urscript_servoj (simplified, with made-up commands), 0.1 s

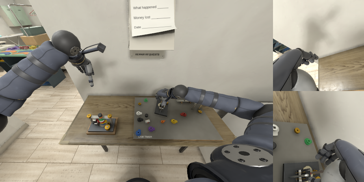R joints 39 78 -51 119 46 -54 29, 504 -367 1013, 11 -21 -97, 96 28 5, 43, tips 15 18 124, 21 76 125, 4 76 125, -12 76 122, -28 78 110. L joints 89 19 -62 89 53 -101 57, 609 51 1243, 0 0 -100, -100 0 0, 96, tips 15 12 123, 21 -106 124, 4 -106 125, -13 -107 122, -28 -104 102. Torso joints 790. Base. Camera 129 -29 1511, 71 -27 -65, -35 -94 0
right: servoj([0.6809, 1.3630, -0.8889, 2.0767, 0.8012, -0.9384, 0.5080])
right: rq_move(141)
right: set_thumb([0.015, 0.018, 0.124])
right: set_index([0.021, 0.076, 0.125])
right: set_middle([0.004, 0.076, 0.125])
right: set_ring([-0.012, 0.076, 0.122])
right: set_little([-0.028, 0.078, 0.110])
left: servoj([1.5506, 0.3288, -1.0762, 1.5482, 0.9285, -1.7575, 0.9980])
left: rq_move(0)
left: set_thumb([0.015, 0.012, 0.123])
left: set_index([0.021, -0.106, 0.124])
left: set_middle([0.004, -0.106, 0.125])
left: set_ring([-0.013, -0.107, 0.122])
left: set_little([-0.028, -0.104, 0.102])
set_torso([0.790])
set_base([0.000, 0.000, 0.0000])

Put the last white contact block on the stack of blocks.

right: servoj([0.7192, 1.2477, -0.9277, 2.1380, 0.5995, -1.2345, 0.8481])
right: rq_move(140)
right: set_little([-0.028, 0.079, 0.110])
left: servoj([1.5466, 0.3313, -1.0771, 1.5518, 0.9268, -1.7549, 0.9994])
set_torso([0.792])
set_base([0.000, 0.000, 0.0001])
